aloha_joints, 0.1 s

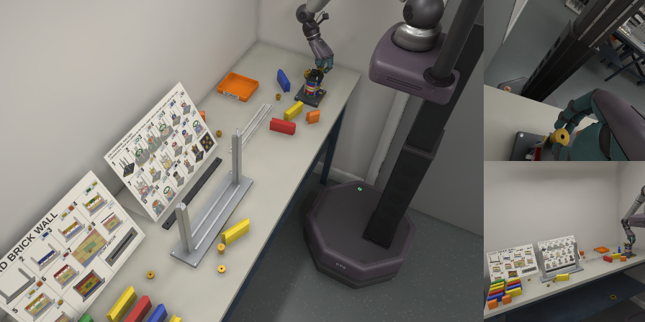R joints 43 78 33 87 141 -67 26, 386 -126 152, 0 0 -100, -96 30 0, 16, tips 14 32 124, 24 61 125, 6 64 125, -10 43 56, -22 42 51. Torso joints 978. Base. Camera -60 1315 1258, 33 -56 -76, -86 -51 0
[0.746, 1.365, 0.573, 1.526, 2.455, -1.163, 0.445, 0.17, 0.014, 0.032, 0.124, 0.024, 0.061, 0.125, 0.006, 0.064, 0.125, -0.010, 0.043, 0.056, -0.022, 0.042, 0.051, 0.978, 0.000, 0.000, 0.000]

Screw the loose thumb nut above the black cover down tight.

[0.796, 1.372, 0.580, 1.514, 2.530, -1.139, 0.531, 0.03, 0.015, 0.034, 0.123, 0.024, 0.061, 0.124, 0.006, 0.063, 0.125, -0.010, 0.043, 0.056, -0.021, 0.042, 0.051, 0.978, 0.000, 0.000, 0.000]
